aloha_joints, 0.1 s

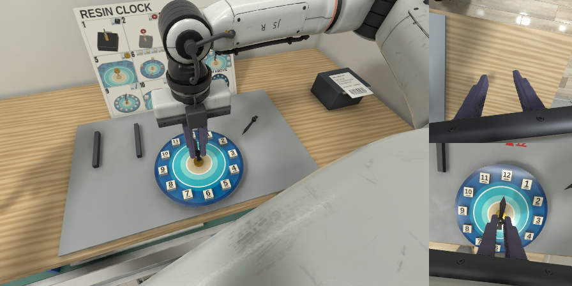R joints 97 43 -95 118 -85 87 91, 389 -152 89, 0 0 -100, -28 -96 0, 13. L joints 111 51 -110 89 -77 86 -142, 505 316 127, 1 0 -100, -5 100 0, 50. Torso joints 359. Base. Head -32 52. Camera 134 -40 471, 52 -33 -79, -53 -85 0
[1.932, 0.898, -1.925, 1.555, -1.351, 1.504, -2.477, 0.39, 1.694, 0.745, -1.663, 2.051, -1.492, 1.518, 1.587, 0.10, 0.359, 0.000, 0.000, 0.000, -0.557, 0.908]

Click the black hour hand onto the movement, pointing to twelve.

[1.932, 0.898, -1.925, 1.555, -1.350, 1.504, -2.477, 0.39, 1.683, 0.748, -1.669, 2.052, -1.506, 1.510, 1.583, 0.00, 0.359, 0.000, 0.000, 0.000, -0.557, 0.908]
